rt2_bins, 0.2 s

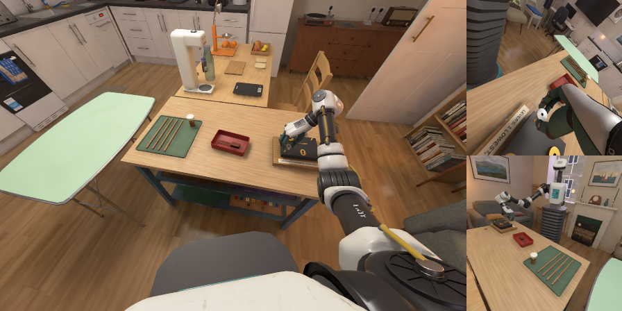R 521 -345 877, 0 0 -100, 6 100 0, 19, tips 15 30 124, 23 65 125, 6 63 126, -10 43 56, -22 42 51. Base. Head -9 50. Camera 92 -16 1424, 60 -9 -80, -15 -99 0

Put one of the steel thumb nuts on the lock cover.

0 132 128 128 128 128 128 245 128 128 127 128 128 128 128 128 127 128 128 128 128 128 128 128 128 128 128 128
